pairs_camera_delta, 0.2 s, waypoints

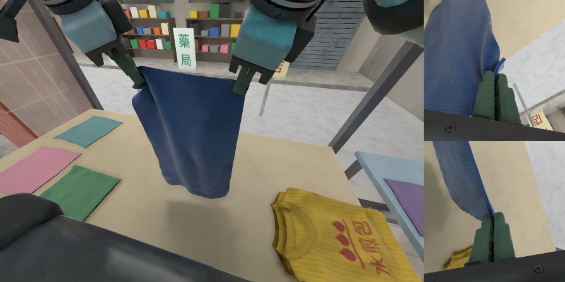R 52 -99 251, -10 29 95, 35 -88 31, 3. L -153 -133 290, 14 36 92, -44 -82 38, 3. Base. Head 15 42. Camera 1401, 0 -74 -67

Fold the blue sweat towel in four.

R: position x=+0 y=+0 z=+0 rotation rx=+0.1 ry=-0.1 rz=+0.2 grip=-2 | L: position x=+0 y=+0 z=+0 grip=+2 | base forward=-22 left=+61 turn_left=+0.0 | head pan=+0.0 tilt=-0.1
